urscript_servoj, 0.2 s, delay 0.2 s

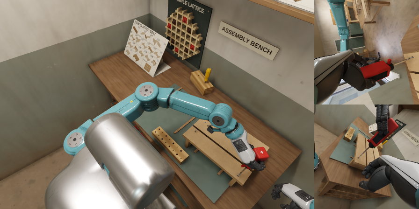R joints 90 81 -75 96 116 -72 -48, 452 -397 203, 0 0 -100, 51 86 0, 17, tips 15 30 124, 24 63 125, 7 63 125. L joints 108 -5 -87 72 113 -37 -82, 480 -247 312, 58 -52 -62, 69 72 4, 36, tips 15 -21 124, 24 -72 126, 6 -71 125. Torso joints 313. Base. Camera 21 -173 959, 47 44 -77, 68 -73 0
servoj([1.5687, 1.4217, -1.3142, 1.6715, 2.0326, -1.2503, -0.8336]) # right
rq_move(209) # right
set_thumb([0.015, 0.030, 0.124]) # right
set_index([0.024, 0.063, 0.125]) # right
set_middle([0.007, 0.063, 0.125]) # right
servoj([1.8865, -0.0828, -1.5254, 1.2535, 1.9733, -0.6538, -1.4243]) # left
rq_move(160) # left
set_thumb([0.015, -0.021, 0.124]) # left
set_index([0.024, -0.072, 0.126]) # left
set_middle([0.006, -0.071, 0.125]) # left
set_torso([0.313])
set_base([0.000, 0.000, 0.0000])

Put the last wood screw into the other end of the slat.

servoj([1.5687, 1.4223, -1.3142, 1.6726, 2.0324, -1.2500, -0.8331]) # right
rq_move(207) # right
servoj([1.8811, -0.0794, -1.5299, 1.2615, 1.9668, -0.6469, -1.4211]) # left
rq_move(201) # left
set_thumb([0.020, -0.057, 0.111]) # left
set_index([0.021, -0.052, 0.120]) # left
set_middle([0.006, -0.053, 0.118]) # left
